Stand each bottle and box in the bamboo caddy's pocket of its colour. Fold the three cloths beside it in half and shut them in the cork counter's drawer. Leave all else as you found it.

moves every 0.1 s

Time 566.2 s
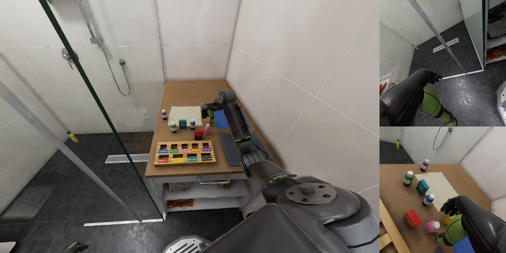C542 R526617400500600500457500590057t515511625i521583625m504583625r488583622l473586609e559606317 L396673255507599484543483411096t515512623i521394624m504394625r487393622l472396602e409607166 E473542

hold
R501501499500498500500t500503500i500498500m500499500r500495500l500495500
R502503499500495500500t501514499i500493500m500496500
R502504500500493500500t500505500i500497500m500498500
R502504500501492500500t501516497i500491499m500494499r500499500
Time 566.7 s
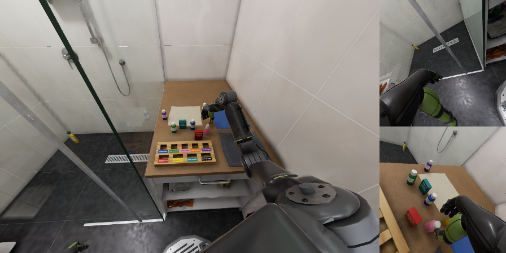C542 R526619400500600500450500587045t515519624i521578625m504580625r488579622l473581609e560606317 L396673255507599484543483411096t515512623i521394624m504394625r487393622l472396602e409607166 E473542

R502504499501492500500t500496500i500501500m500498500
R502504499500492500500i500501500
R501504499500492500500
R501504499500494500500
R501504499500496500500
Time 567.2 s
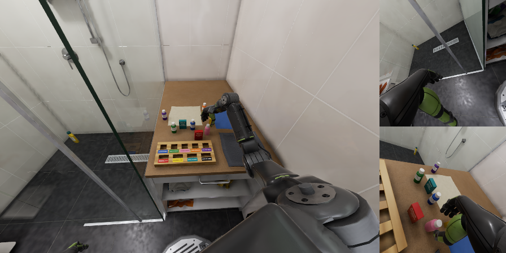C542 R527622400500600500439500579047t515516624i521578625m504578625r488579622l473581609e562605317 L396673255507599484543483411096t515512623i521394624m504394625r487393622l472396602e409607166 E473542

R501504499500497501500
R501505499500497500500
R501505499500497500500
R501504499500496500500
R501504500
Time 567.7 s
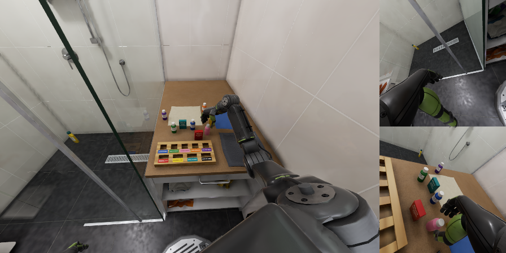C542 R527625400500600500434500575047t515516624i521578625m504578625r488579622l473581609e562605316 L396673255507599484543483411096t515512623i521394624m504394625r487393622l472396602e409607166 E473542

R501504500500499500500
R500505499
R500505499
R500505499
R500505499
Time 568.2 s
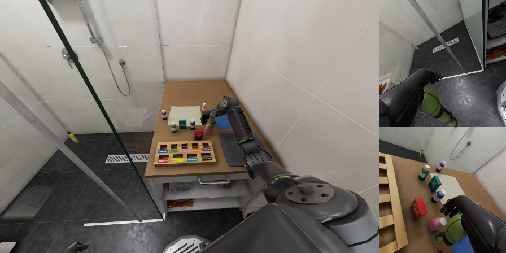C542 R527628400500600500434500575047t515516624i521578625m504578625r488579622l473581609e562606316 L396673255507599484543483411096t515512623i521394624m504394625r487393622l472396602e409607166 E473542

R500504499
R500504499
R500505499
R501505499
R501504499
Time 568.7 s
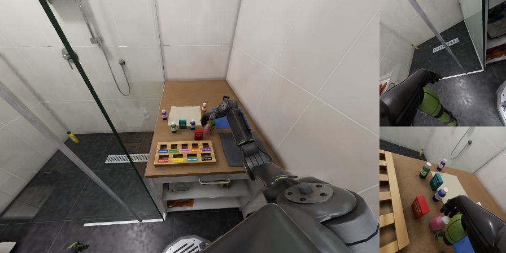C542 R527632400500600500434500575047t515516624i521578625m504578625r488579622l473581609e562607315 L396673255507599484543483411096t515512623i521394624m504394625r487393622l472396602e409607166 E473542

R500504499
R500504499
R500505499
R500504499
hold
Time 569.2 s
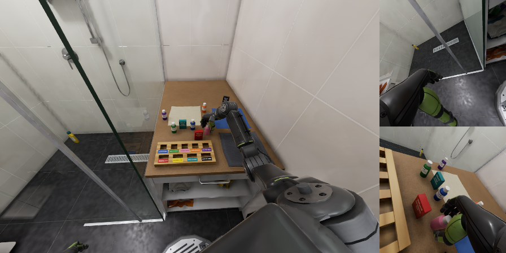C542 R527634400500600500434500575047t515516624i521578625m504578625r488579622l473581609e562608314 L396673255507599484543483411096t515512623i521394624m504394625r487393622l472396602e409607166 E473542

hold
Rt500503500i500497500m500496500r500496500l500495500
Rt500505500i500495500m500495500r500495500l500494500
Rm500495500r500495500l500494500
Rt500504500i500496500m500495500r500495500l500494500
Rt500504500i500496500m500495500r500495500l500495500
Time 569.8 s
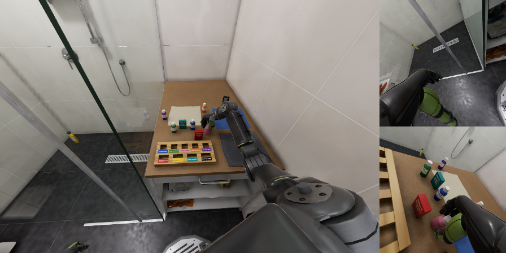C542 R527634400500600500434500575037t515521624i521573625m504572625r488573622l472573609e562608314 L396673255507599484543483411096t515512623i521394624m504394625r487393622l472396602e409607166 E473542

Ri500496500m500495500r500495500l500495500
Rt500504500i500496500m500495500r500495500l500495500
Rt500504500i500496500m500495500r500495500l500495500
Rt500499500i500496500m500500499r500495500l500495500
Ri500496500m500500499r500495500l500495500
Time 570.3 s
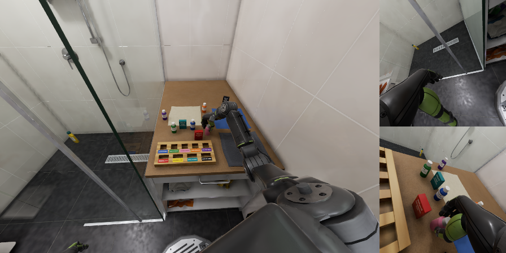C542 R527634400500600500434500575029t516524625i521566625m504568626r488565622l472565609e562608314 L396673255507599484543483411096t515512623i521394624m504394625r487393622l472396602e409607166 E473542

Ri500496500r500495500l500495500
Ri500496500r500494500l500495500
Ri500495500r500494500l500495500
Rt500503500i500499500r500501500l500501500
Rt500507499i500499499m500499500l501504500
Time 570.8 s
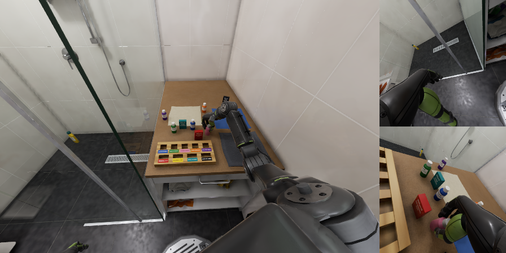C542 R527634400500600500434500575028t515522624i521561626m504568625r488557622l472558609e562608314 L396673255507599484543483411096t515512623i521394624m504394625r487393622l472396602e409607166 E473542

hold
Rt500506499i500497499m500498500r500499500l500501500
Ri500496499m500497499r500499500
Rt500506499i500495499m500496499l500499500
hold
Rt500507499
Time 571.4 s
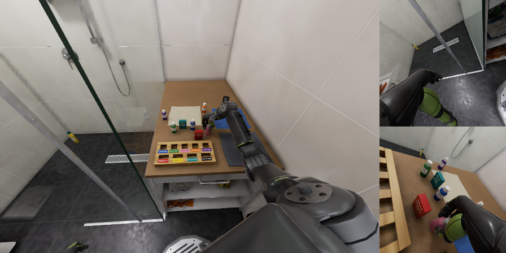C542 R527634400500600500434500575024t515525624i521561625m504567625r488559622l473561609e562608314 L396673255507599484543483411096t515512623i521394624m504394625r487393622l472396602e409607166 E473542

hold
R500492499t500508499
R500483499i499496499m500496499r500499500l500499500
R500473500
R500465500
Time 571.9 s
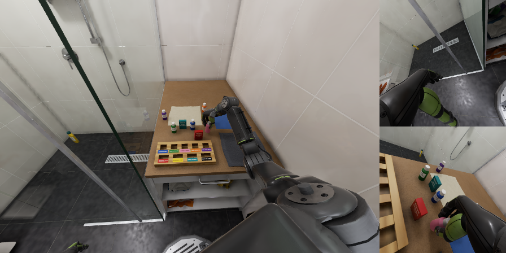C542 R527626400500600500434500575024t515525625i521561625m504567625r488559622l472560609e562606316 L396673255507599484543483411096t515512623i521394624m504394625r487393622l472396602e409607166 E473542

R500462499
R498464497t501510498i500495499m501495499
R492472492t501511497i500494498
R486481486t501512497m500495498
R479490480
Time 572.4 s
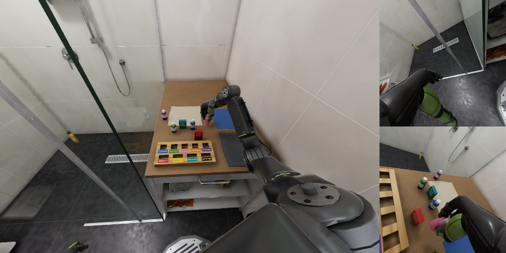C542 R522611396500600500434500575023t516526624i521560625m504567625r488559622l472560609e562602319 L396673255507599484543483411096t515512623i521394624m504394625r487393622l472396602e409607166 E473542

R474496476e489512493
R473498475e487513492
R473498475
R473499475
R472500474
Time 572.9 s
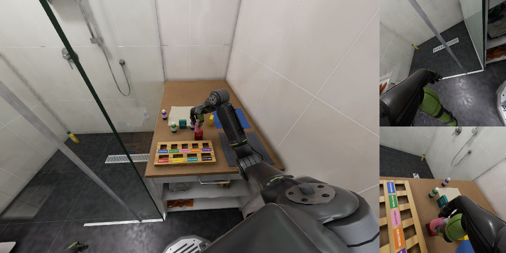C541 R509611384500600500434500575023t516526624i521560625m503567625r488559622l472560609e556608316 L396673255507599484543483411096t515512623i521394624m504394625r487393622l472396602e409607166 E473542

R473499475
R473499475
R475504477
R479511481
R484520486
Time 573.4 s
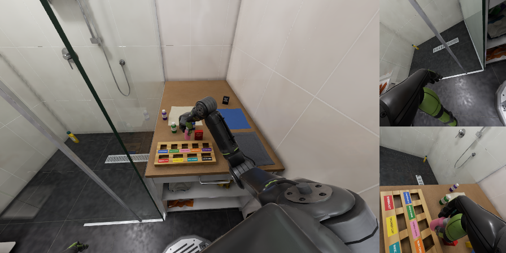C541 R493615371500600500434500575023t516526624i521560625m503567625r488559622l472560609e550613312 L397673255507599484543483411096t515512623i521394624m504394625r487393622l472396602e409607166 E473542

R487528490
R492525493
R494519495
R497510497
hold
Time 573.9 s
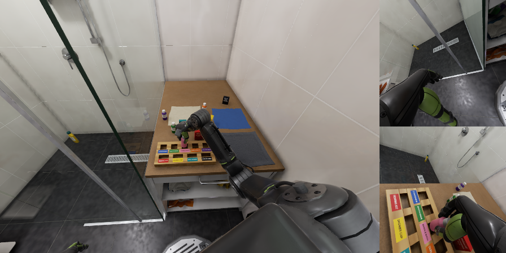C541 R489625368500600500434500575023t516526624i521560625m503567625r488559622l472560609e549618305 L397673255507599485543483411096t515512623i521394624m504394625r487393622l472396602e409607166 E473542

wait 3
Rt499512497m501494498r500499499
R502499501
Rr500498499
Rt500508498i500497499m500495498r500499500
hold
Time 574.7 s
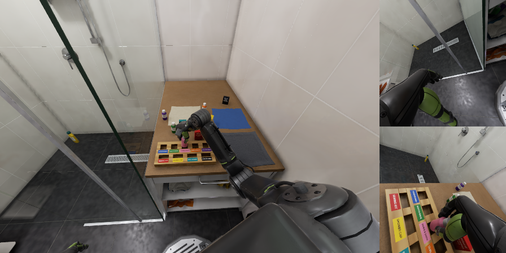C541 R489625369500600500434500575023t515525624i521560625m504567625r487559622l472560609e549618305 L397673255507599484543483411096t515512623i521394624m504394625r487393622l472396602e409607166 E473542

hold
hold
R502501500
R503502501
R503503500
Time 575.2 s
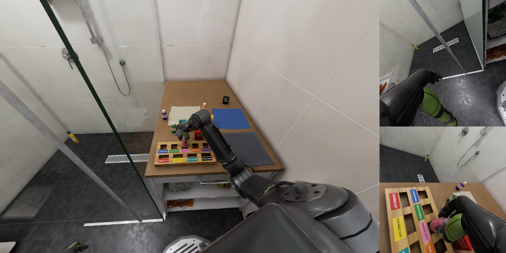C541 R490626369500600500434500575023t515525624i521560625m504566625r487558622l472560609e550618305 L397673255507599485543483411096t515512623i521394624m504394625r487393622l472396602e409607166 E473542

R502503500
R501503500
R500503499
R500503499
R501503499
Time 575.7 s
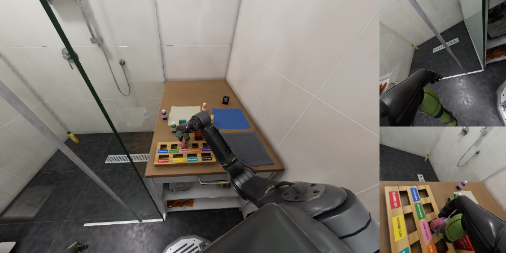C541 R490628369500600500434500575023t515525624i521560625m504566625r487558622l472560609e550619304 L397673255507599485543483411096t515512623i521394624m504394625r487393622l472396602e409607166 E473542

R501504500
R501504500501500500500
R501503499
R501503499
R500503500
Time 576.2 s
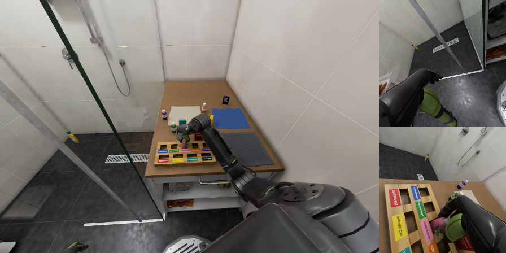C541 R490631369500600501434500575023t515525624i521560625m504566625r487558622l472560609e551619303 L396673255507599485543483411096t515512623i521394624m504394625r487393622l472396602e409607166 E473542

R500503500
R501503499
R501504499
R501504500
R501504500
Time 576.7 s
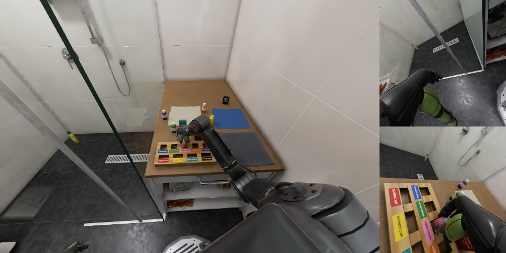C541 R490633369500600501433499575023t515525624i521560625m504567625r487558622l472560609e551620302 L397673255507599485543483411096t515512623i521394624m504394625r487393622l472396602e409607166 E473542

R501499500t500510498i499496499r500499499
hold
hold
hold
R501499499
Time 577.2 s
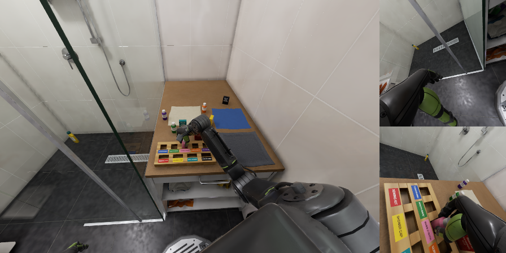C541 R490632369500600501433500575023t515526624i521560625m504567625r487558621l472560609e551620302 L397673255507599485543483411096t515512623i521394624m504394625r487393622l472396602e409607166 E473542

hold
Rt500506499i500498499m500497499r501500500
Rt500501500i500499500m500499500r500500501
Rt500498500i500502500m500502500r500502500l500502500
Rt500496500i500504500m500504500r499504500l500505500
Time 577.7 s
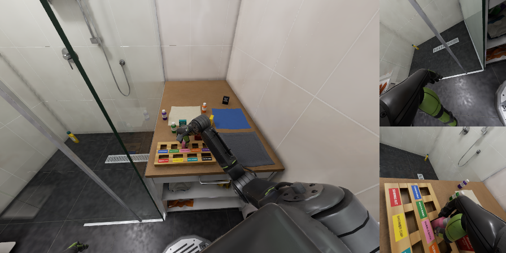C541 R490632369500600501434500575025t516524624i521561625m503568625r487559622l472561609e551620302 L397673255507599485543483411096t515512623i521394624m504394625r487393622l472396602e409607166 E473542

Rt500491500i500514500m500509500r500515500l501510500
Ri500515500m500509500r500513500l500515500
Rt500496500i500510500m500505500r501510500l500512500
Rr500506500l500508500
Rr500504500
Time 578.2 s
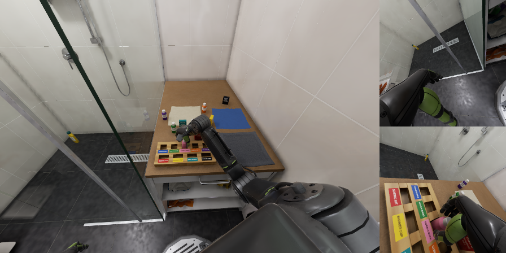C541 R490632369500600501434500575045t515516624i521576625m503577625r488575622l473578609e551620302 L396673255507599485543483411096t515512623i521394624m504394625r487393622l472396602e409607166 E473542

Rl500502500
hold
hold
R501491500
R501481500
R501471500
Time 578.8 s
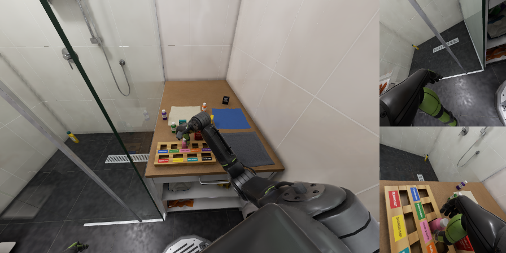C541 R490627369500600501434500575045t515516624i521576625m503577625r487577622l473579609e551619304 L396673255507599485543483411096t515512623i521394624m504394625r487393622l472396602e409607166 E473542

R502467501
R506473505499504502500
R510483509498509503500
R514493513498512504500
R516499516498514505500
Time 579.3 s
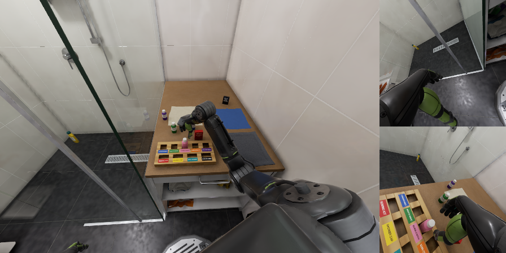C541 R495617374495600499445498583045t515516624i521576625m503577625r487577622l473579609e549615309 L397673255507599485543483411096t515512623i521394624m504394625r487393622l472396602e409607166 E473542

R518501517498515505500
R518501516498515505500
R517501516498515505500
R517502516498515505500
R517502516498515505500
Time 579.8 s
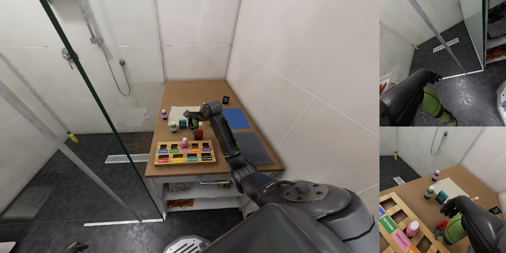C541 R504619383484599497471498596045t515516624i521576625m503577625r487577622l473579609e550616308 L396673255507599485543483411096t515512623i521394624m504394625r487393622l472396602e409607166 E473542

R517501516498515505500
R517502515498515505500
R516504514498514505500
R511507509499509503500
R505508504500503501500
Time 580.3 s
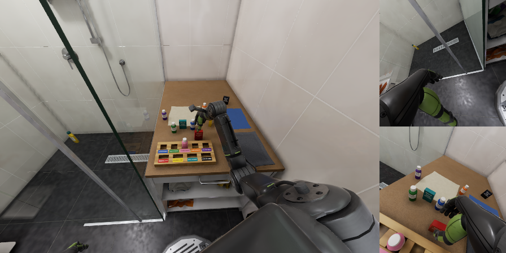C541 R511621390476597498493500600045t515516624i521576625m503577625r487577622l473579609e549616308 L396673255507599484543483411096t515512623i521394624m504394625r487393622l472396602e409607166 E473542

R502505501500501500500
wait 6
R500499499
hold
hold
hold
R501500499
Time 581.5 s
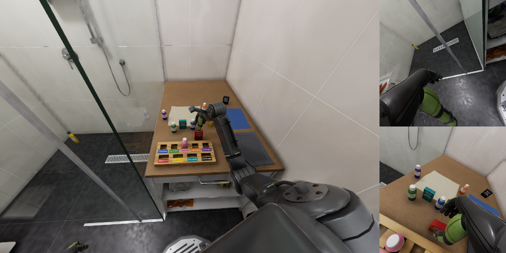C541 R511622390476597498493500600045t515516624i521576625m503577625r487577622l473579609e549617307 L396673255507599484543483411096t515512623i521394624m504394625r487393622l472396602e409607166 E473542

R501503500
R501504500
R501505499
R500505499
R500505500
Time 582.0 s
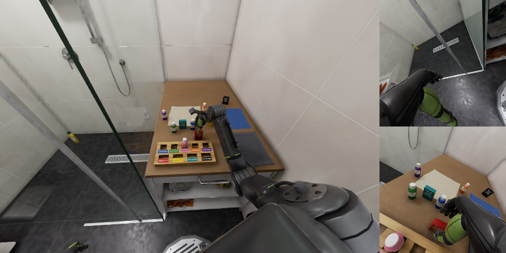C541 R511625390476597498493500600045t515516624i521576625m503577625r487577622l473579609e550617306 L396673255507599484543483411096t515512623i521394624m504394625r487393622l472396602e409607166 E473542

R501505500
R501505499
R500505499
R500504499
R500504499
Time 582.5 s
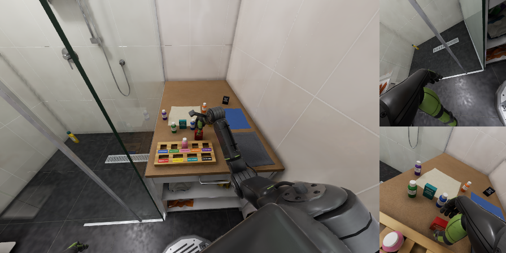C541 R511628390476597498493500600045t515516624i521576625m503577625r487577622l473579609e550618305 L396673255507599484543483411096t515512623i521394624m504394625r487393622l472396602e409607166 E473542

R501504500
R501505500
R501505499
R500505499
R500505500
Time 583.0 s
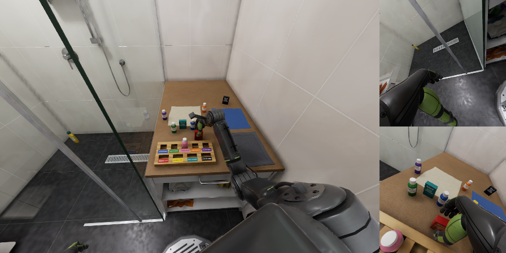C541 R511631390476597498493500600045t515516624i521576625m503577625r487577622l473579609e550619303 L396673255507599484543483411096t515512623i521394624m504394625r487393622l472396602e409607166 E473542

R501505500
R501505499500501500500
R500504499
R500504500
R501503500
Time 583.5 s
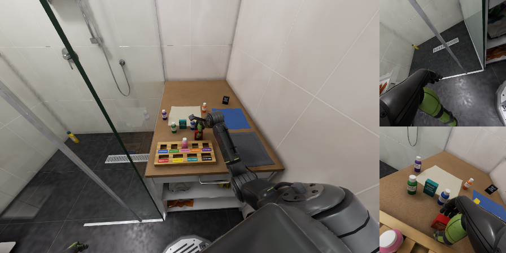C541 R511635390476597499494500600045t515516624i521576625m503577625r487577622l473579609e550620302 L396673255507599484543483411096t515512623i521394624m504394625r487393622l472396602e409607166 E473542

hold
R501500499
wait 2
Rt500505500i500495500m501495500r500495500l500495500
hold
Rt500505500m500495500r500495500l500495500
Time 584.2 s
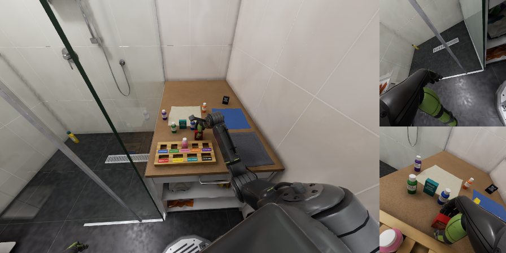C541 R511635390476597499494500600038t515520624i521573625m504573625r487573622l473575609e550620302 L396673255507599484543483411096t515512623i521394624m504394625r487393622l472396602e409607166 E473542

Rt500504500i500496500m500495500r500495500l500495500
Rt500504500i500496500m500495500r500495500l500495500
Rt499504500i500496500m500495500r500495500l500495500
Rt499504500i500496500m500495500r500495500l500495500
Rt500505500i500496500m500495500r500495500l500495500
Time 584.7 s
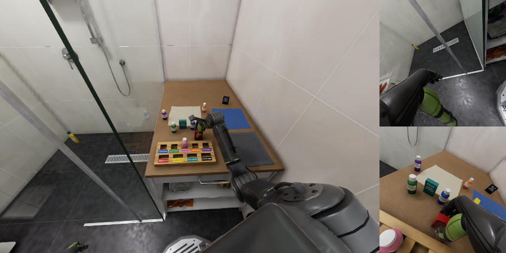C541 R511635390476597499494500600026t515526625i521567625m504566625r487566622l472568609e550620302 L396673255507599484543483411096t515512623i521394624m504394625r487393622l472396602e409607166 E473542

Rt500505500i500496500m500495500r500495500l500495500
Rt500505500i500496500m500495500r500495500l500495500
Rt500505500i500496500m500495500r500495500l500495500
Rt500500499i500496500m500500499r500495500l500495500
Rt500503499i500499500m500499499r500499500
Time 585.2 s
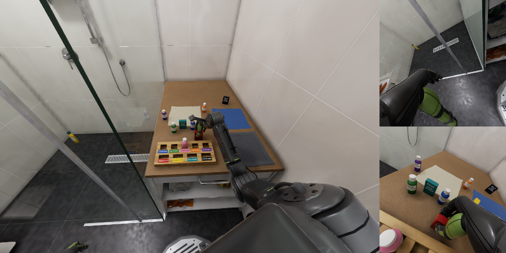C541 R511635390476597499494500600017t515529625i521562626m504560626r487559622l472560609e550620302 L396673255507599485543483411096t515512623i521394624m504394625r487393622l472396602e409607166 E473542

Rt500509498i500498499m500498499r500499500
Rt500514497i500497499m500496500r500498499
Ri500495498m500496499
Rt500511497
hold
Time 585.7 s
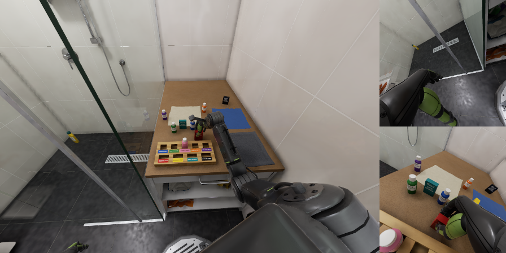C541 R511635390476597499494500600015t516531625i521562625m504560626r487558622l472558609e550620302 L396673255507599485543483411096t515512623i521394624m504394625r487393622l472396602e409607166 E473542

Rt499511497
hold
hold
R500489500
R500478500
R501466500
